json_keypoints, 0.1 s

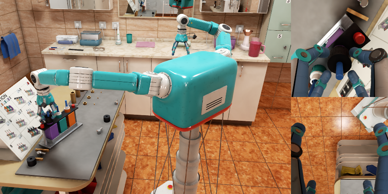R 391 -299 319, 0 0 -100, 0 100 0, 126, tips 0 -73 123, 72 0 123, 0 72 123, -72 0 123. L 406 644 172, -1 0 -100, -39 92 1, 45, tips 0 29 123, 29 0 123, 0 -29 123, -29 0 123. Base. Camera -766 980 868, 68 -57 -47, -64 -77 0
{"right": {"points": [391.0, -299.4, 439.2, 390.7, -372.2, 319.0, 390.8, -226.1, 319.3], "thumb": [0.0, -72.6, 123.2], "index": [72.4, 0.0, 123.3], "middle": [0.0, 72.4, 123.3], "ring": [-72.4, 0.0, 123.3]}, "left": {"points": [407.1, 644.0, 292.3, 393.8, 674.4, 172.5, 418.9, 614.4, 172.1], "thumb": [0.0, 29.4, 123.2], "index": [29.4, 0.0, 122.7], "middle": [0.0, -29.0, 123.0], "ring": [-29.0, 0.0, 123.1]}, "base": [0.0, 0.0, 0.000]}

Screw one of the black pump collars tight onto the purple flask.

{"right": {"points": [390.8, -299.2, 439.2, 390.4, -372.1, 319.0, 390.5, -226.0, 319.3], "index": [72.3, 0.0, 123.3], "ring": [-72.3, 0.0, 123.3]}, "left": {"points": [406.9, 643.6, 291.5, 380.5, 664.5, 171.8, 431.6, 624.1, 171.2], "index": [29.5, 0.0, 122.6], "middle": [0.0, -29.3, 123.2], "ring": [-28.8, 0.0, 123.0]}, "base": [-0.3, 0.0, 0.000]}
